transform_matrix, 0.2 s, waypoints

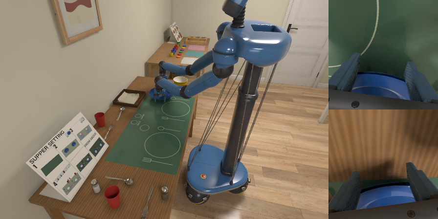R 602 -406 807, -5 19 -98, -98 -18 1, 76. L 558 -159 804, 3 -19 -98, 98 18 0, 76. Base. Camera 132 1273 1719, 22 -80 -56, -97 -26 -1
right matrix: 0.173 -0.984 -0.046 0.602 -0.964 -0.179 0.195 -0.406 -0.200 0.011 -0.980 0.807; gripper: 0.076
left matrix: -0.175 0.984 0.032 0.558 0.966 0.178 -0.187 -0.159 -0.190 -0.002 -0.982 0.804; gripper: 0.076
base: 0.000 0.000 0.000

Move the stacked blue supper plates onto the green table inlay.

right matrix: 0.175 -0.983 -0.058 0.601 -0.962 -0.183 0.204 -0.400 -0.211 0.020 -0.977 0.807
left matrix: -0.178 0.983 0.035 0.559 0.962 0.181 -0.203 -0.165 -0.206 -0.002 -0.979 0.809; gripper: 0.075
base: -0.003 0.004 0.000
